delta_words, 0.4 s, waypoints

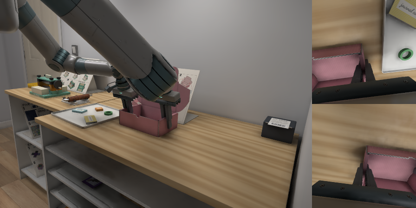R 66 338 900, 15 97 21, -80 0 59, 8. L -121 356 1035, 16 97 21, -80 0 59, 9. Base. Camera 375, 1 26 97, 100 -4 0

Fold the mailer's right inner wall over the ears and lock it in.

R right 2 down 24 near 2 tipaway 0 close 2 L right 1 down 1 tipaway 0 close 3 B500500500
